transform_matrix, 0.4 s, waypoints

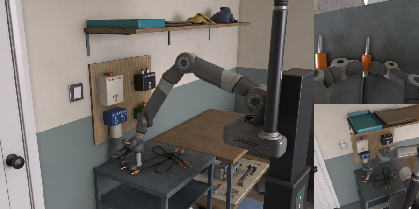R 664 264 804, 12 39 -91, 98 -17 6, 8, tips 0 -18 155, 30 118 162, 0 14 158, -30 125 156. Camera -529 1396 1600, 63 -73 -26, -76 -65 -1
matrix: 0.137 0.983 0.123 0.664 0.904 -0.175 0.389 0.264 0.404 0.058 -0.913 0.804; gripper: 0.008; thumb: 0.000 -0.018 0.155; index: 0.030 0.118 0.162; middle: 0.000 0.014 0.158; ring: -0.030 0.125 0.156

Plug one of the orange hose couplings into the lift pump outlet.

matrix: 0.136 0.984 0.114 0.663 0.903 -0.170 0.394 0.263 0.407 0.049 -0.912 0.801; gripper: 0.000; thumb: 0.000 -0.002 0.147; index: 0.030 0.105 0.171; middle: 0.000 -0.012 0.142; ring: -0.030 0.119 0.162
